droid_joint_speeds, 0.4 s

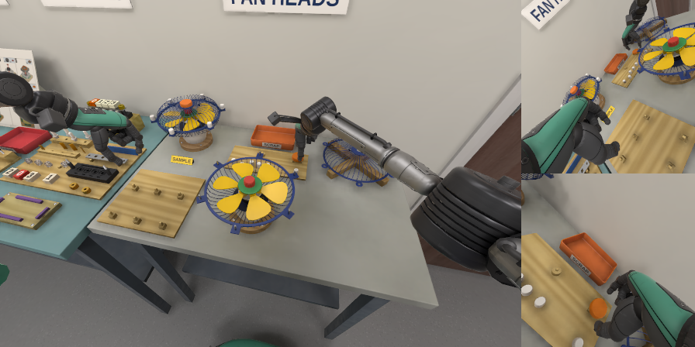R joints 74 0 -74 41 44 -54 37, 676 26 52, 0 -1 -100, 98 17 0, 35, tips 15 12 124, 15 82 125, 6 44 75, -10 40 66, -21 39 60. L joints 70 100 -71 110 104 -50 -20, 428 426 172, 0 0 -100, -90 43 0, 21, tips 15 -22 124, 15 -72 125, 6 -43 74, -10 -40 66, -22 -39 59. Torso joints 305. Base. Head 13 42. Camera 110 19 512, 68 17 -72, 22 -97 -1

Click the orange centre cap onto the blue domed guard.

[-0.05, -0.03, 0.00, -0.07, -0.03, 0.10, 0.01, 0.63, 0.000, 0.000, 0.000, 0.000, 0.000, 0.000, 0.000, 0.000, 0.000, 0.000, 0.000, 0.000, 0.000, 0.000, 0.000, 0.00, 0.00, 0.00, 0.00, 0.00, 0.00, 0.00, 0.78, 0.000, 0.000, 0.000, 0.000, 0.000, 0.000, 0.000, 0.000, 0.000, 0.000, 0.000, 0.000, 0.000, 0.000, 0.000, 0.000, 0.000, 0.000, 0.000, 0.00, 0.00]
